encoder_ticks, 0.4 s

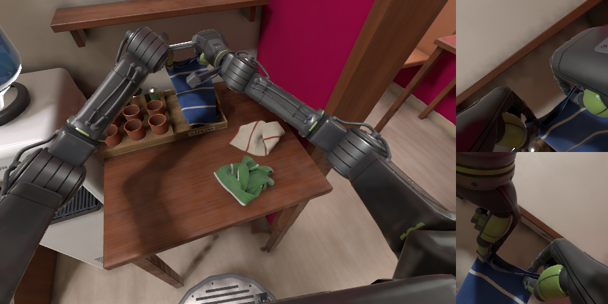R joints 62 18 -56 79 2 -36 54, 716 -11 208, 69 26 -68, 64 21 74, 0, tips 16 40 124, 17 54 125, 7 45 62, -11 43 56, -22 42 51. L joints 65 12 -48 78 9 -73 52, 703 76 196, 43 -3 -90, -90 -12 -42, 0, tips 15 -41 123, 17 -55 125, 6 -45 63, -10 -43 56, -22 -42 51. Torso joints 373. Base. Head -8 52. Camera 99 -11 535, 61 -9 -79, -14 -99 0
2748,2250,1408,2948,2072,1644,2663,0,16,40,124,17,54,125,7,45,62,-11,43,56,-22,42,51,2787,2188,1501,2935,2149,1221,2638,0,15,-41,123,17,-55,125,6,-45,63,-10,-43,56,-22,-42,51,373,0,0,2048,1957,2640

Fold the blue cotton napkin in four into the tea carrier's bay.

2737,2181,1440,2802,1989,1749,2679,0,17,52,120,19,42,120,7,45,62,-11,44,55,-22,42,51,2788,2169,1496,2829,2120,1328,2637,0,16,-52,120,18,-44,120,6,-45,63,-11,-42,57,-22,-42,51,373,0,0,2048,1956,2639
